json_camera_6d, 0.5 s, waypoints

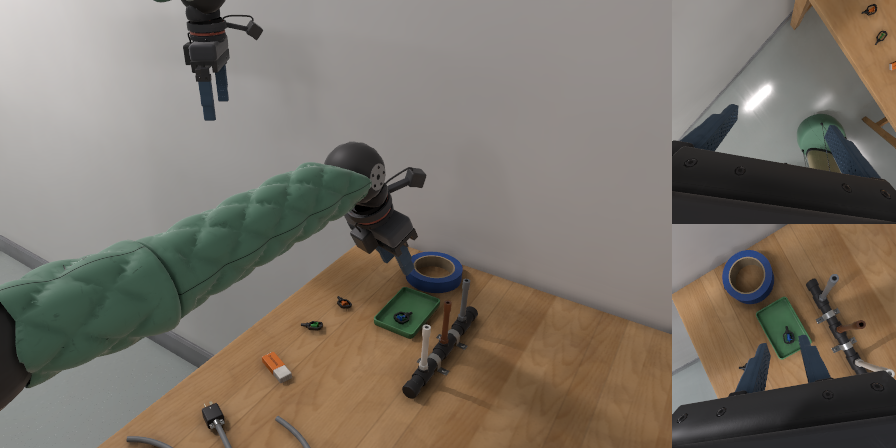R 101 61 915, 37 64 68, 63 37 -69, 37. L -230 -231 1055, 1 87 49, -2 49 -87, 110. Camera 642, -2 -87 -49
{"right": {"position": [0.101, 0.061, 0.915], "rotation": [0.690, -0.675, 0.262, 0.625, 0.372, -0.686], "gripper": 0.037}, "left": {"position": [-0.230, -0.231, 1.055], "rotation": [1.000, -0.001, -0.029, -0.025, 0.489, -0.872], "gripper": 0.110}}

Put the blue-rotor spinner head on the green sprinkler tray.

{"right": {"position": [0.101, 0.059, 0.914], "rotation": [0.690, -0.675, 0.263, 0.626, 0.372, -0.686], "gripper": 0.037}, "left": {"position": [-0.230, -0.231, 1.055], "rotation": [1.000, 0.000, -0.029, -0.025, 0.488, -0.872], "gripper": 0.110}}
